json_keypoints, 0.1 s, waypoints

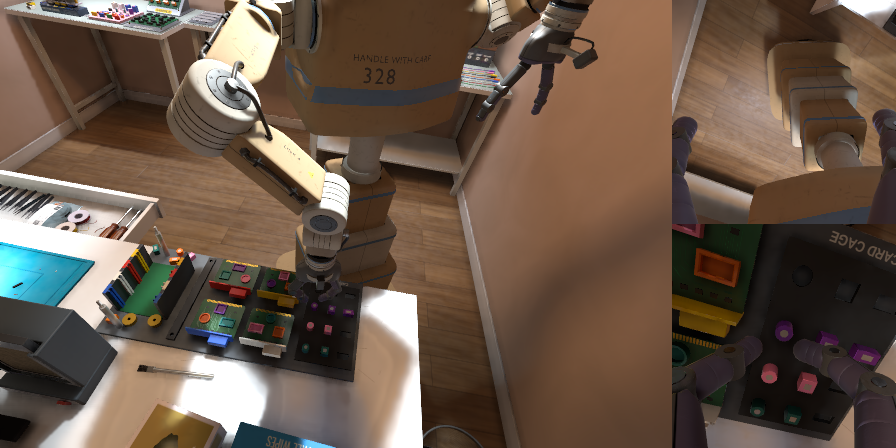R 355 -275 58, -1 0 -100, 26 96 0, 22, tips 0 -24 144, 0 15 143. L 282 143 437, 0 0 -100, 0 -100 0, 126, tips 0 75 146, 0 -74 147. Base. Camera 682 -431 689, -61 33 -72, 38 92 11
{"right": {"points": [355.9, -274.7, 178.3, 349.8, -295.2, 58.4, 360.8, -254.4, 58.3], "thumb": [0.0, -24.2, 144.3], "index": [0.0, 14.6, 143.2]}, "left": {"points": [282.5, 143.0, 557.0, 282.2, 70.0, 437.0, 282.4, 216.1, 437.1], "thumb": [0.0, 74.6, 146.0], "index": [0.0, -74.0, 146.6]}, "base": [0.0, 0.0, 0.000]}

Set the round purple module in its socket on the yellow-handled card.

{"right": {"points": [355.8, -274.6, 177.1, 347.9, -302.8, 57.0, 363.5, -245.6, 57.2], "thumb": [0.0, -28.4, 146.1], "index": [0.0, 27.5, 146.8]}, "left": {"points": [282.5, 143.2, 557.1, 282.4, 70.3, 436.9, 282.4, 216.4, 437.2]}, "base": [0.6, 0.2, 0.000]}
